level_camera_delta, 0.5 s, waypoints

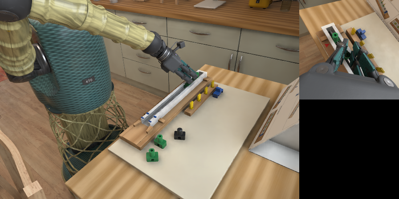R 134 490 823, 68 73 7, 10 1 -100, 17. Base. Camera 587, -5 59 81, 100 8 0

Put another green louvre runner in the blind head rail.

R500500500500500500522 B500500500
